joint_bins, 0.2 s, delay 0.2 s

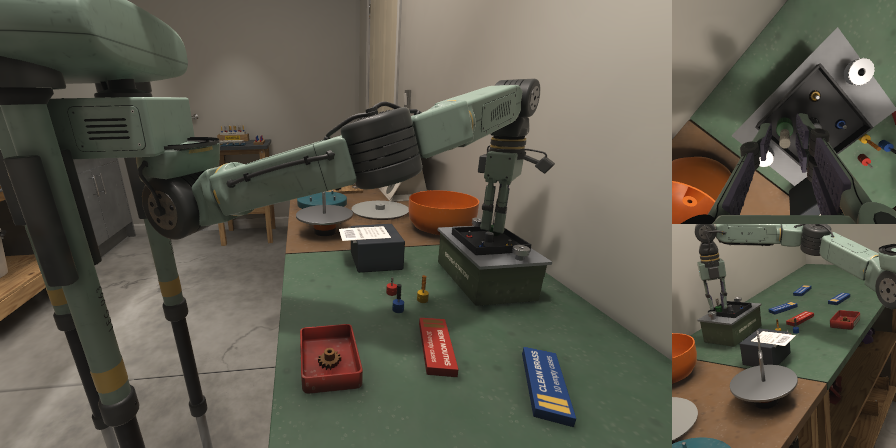R joints 31 106 -88 68 -76 98 83, 840 43 131, -1 0 -100, -71 -71 1, 31. Torso joints 616. Base. Camera 431 -610 382, 9 93 -35, 99 -10 -2

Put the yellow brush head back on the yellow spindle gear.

127 138 133 119 134 139 124 65 128 128 128 128
